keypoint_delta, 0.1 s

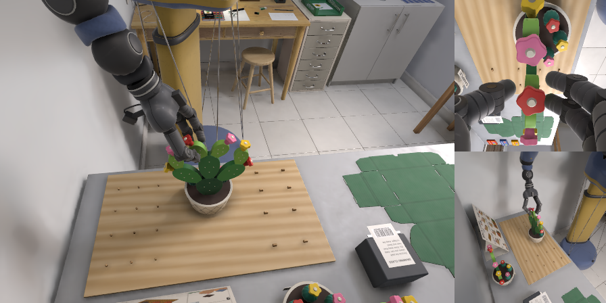R -60 448 411, 42 90 4, -7 -1 100, 34, tips 0 -29 177, 15 27 178, -15 28 178. Base. Camera 740, 3 75 66, 100 -4 0

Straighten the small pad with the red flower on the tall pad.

R500500500499500509500500491t500505500i500496500m500495500 B500500500
